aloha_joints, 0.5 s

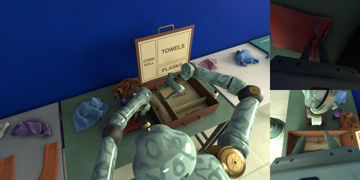R joints 128 61 -115 96 -62 74 -101, 534 -235 211, 6 67 -74, 97 13 20, 59. L joints 94 -19 -89 41 117 -121 102, 549 -74 47, 0 23 -97, 1 -97 -23, 27. Torso joints 236. Base. Camera 48 104 924, 62 -21 -75, -37 -93 -5
[1.643, -0.331, -1.556, 0.715, 2.038, -2.111, 1.776, 0.24, 2.230, 1.065, -2.001, 1.675, -1.090, 1.297, -1.761, 0.54, 0.236, 0.000, 0.000, 0.000]

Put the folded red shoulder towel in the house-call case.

[1.732, 0.032, -1.482, 1.272, 2.187, -2.116, 1.966, 0.33, 2.230, 1.064, -2.001, 1.675, -1.090, 1.296, -1.761, 0.54, 0.236, 0.000, 0.000, 0.000]
